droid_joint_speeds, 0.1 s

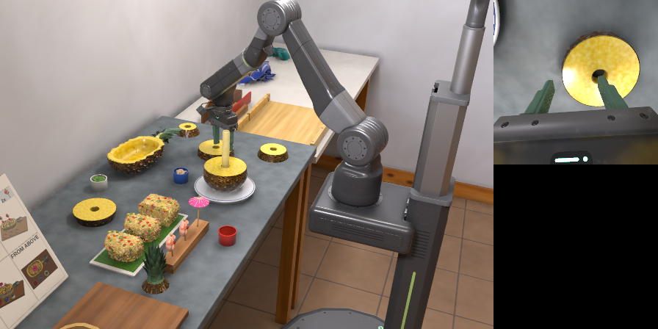R joints 12 51 81 1 51 -72, 566 -169 904, -3 2 -100, 86 -50 -4, 67. Torso joints 513. Base. Camera -130 1545 1807, 29 -83 -47, -93 -35 4

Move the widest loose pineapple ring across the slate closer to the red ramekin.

[0.00, 0.00, 0.00, 0.00, 0.00, 0.00, 0.39, 0.000, 0.000, 0.000, 0.00]
